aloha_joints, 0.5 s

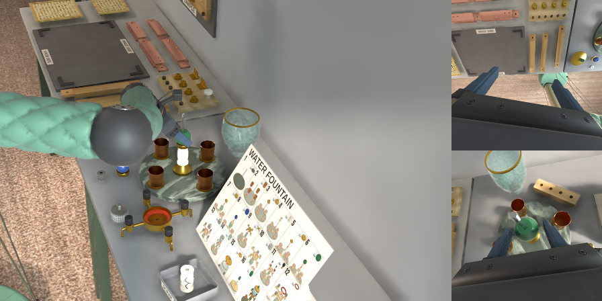R joints 96 25 -115 117 -140 59 -91, 728 75 149, 59 26 -76, 41 -91 0, 65. L joints -30 87 58 115 100 -116 25, 519 636 477, 0 0 -100, 0 -100 0, 110. Torso joints 720. Base. Camera 631 -1426 1185, 12 80 -58, 99 -11 5
[-0.519, 1.521, 1.009, 2.000, 1.740, -2.029, 0.432, 1.00, 1.683, 0.441, -2.014, 2.043, -2.448, 1.022, -1.590, 0.59, 0.720, 0.000, 0.000, 0.000]

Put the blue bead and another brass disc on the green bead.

[-0.520, 1.520, 1.008, 1.998, 1.738, -2.027, 0.430, 1.00, 1.733, 0.418, -1.999, 2.131, -2.165, 1.105, -1.596, 0.51, 0.721, 0.000, 0.000, 0.000]
